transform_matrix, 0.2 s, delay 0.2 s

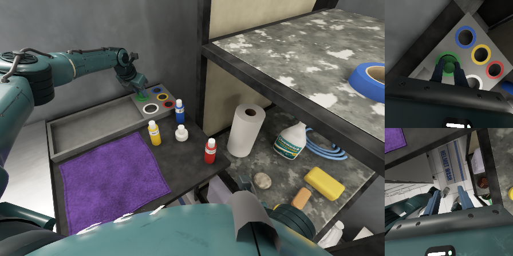R 250 -31 919, 21 38 -90, 70 -70 -13, 42. L 659 400 951, 33 -6 -94, -18 -98 -1, 24. Base. Head 15 48. Camera 105 20 1424, 65 17 -74, 26 -97 0
right matrix: 0.683 0.699 0.209 0.250 0.603 -0.702 0.377 -0.031 0.411 -0.132 -0.902 0.919; gripper: 0.042
left matrix: 0.925 -0.185 0.333 0.659 -0.176 -0.983 -0.057 0.400 0.338 -0.006 -0.941 0.951; gripper: 0.024
base: 0.000 0.000 0.000
head: 0.260 0.838

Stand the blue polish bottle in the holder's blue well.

right matrix: 0.684 0.699 0.209 0.250 0.604 -0.702 0.377 -0.031 0.410 -0.132 -0.902 0.919
left matrix: 0.925 -0.185 0.333 0.659 -0.177 -0.983 -0.055 0.400 0.337 -0.008 -0.941 0.950; gripper: 0.046
